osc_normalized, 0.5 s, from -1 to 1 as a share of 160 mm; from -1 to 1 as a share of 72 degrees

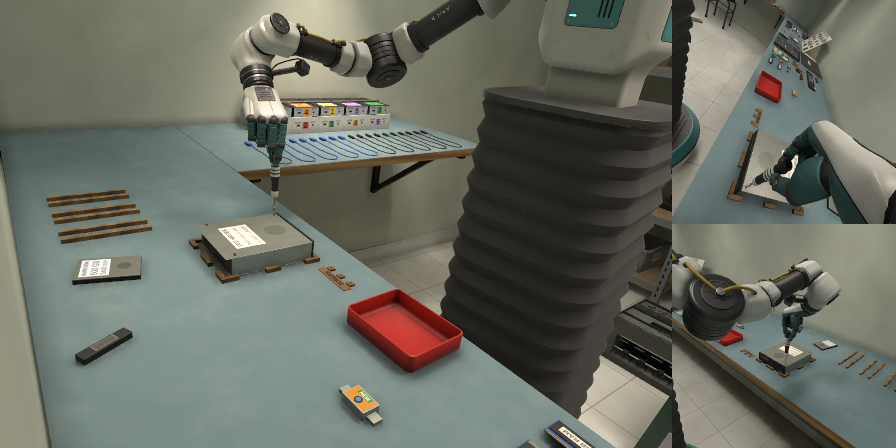R 421 -394 959, 1 9 -100, 36 93 9, 3, tips 18 35 124, 15 62 125, 7 44 66, -9 41 58, -20 39 54. Base. Camera 978 338 1226, -66 -64 -40, -72 68 9

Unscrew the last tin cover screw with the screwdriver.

[-0.001, -0.007, 0.045, -0.001, 0.002, -0.229, 1.00, 0.000, 0.000, 0.000, 0.000, 0.000, 0.000, 0.000, 0.000, 0.000, 0.000, 0.000, 0.000, 0.000, 0.000, 0.000, 0.000, 0.000, 0.000]
